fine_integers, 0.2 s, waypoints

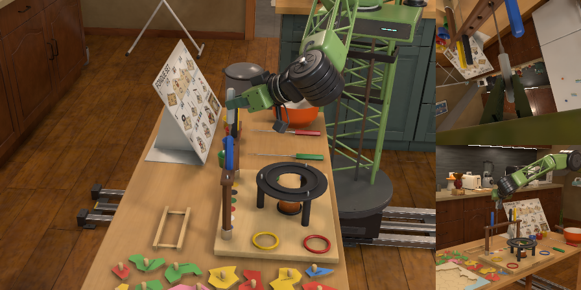R 1123 -91 350, -19 -86 -47, 98 -21 0, 17. Base. Camera 2196 350 885, -80 -35 -49, -40 92 0
112307,-9145,34979,17512,14201,-10516,1728,0,0,0

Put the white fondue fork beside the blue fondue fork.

112305,-9145,30313,17516,14208,-10492,43,1,-10,1
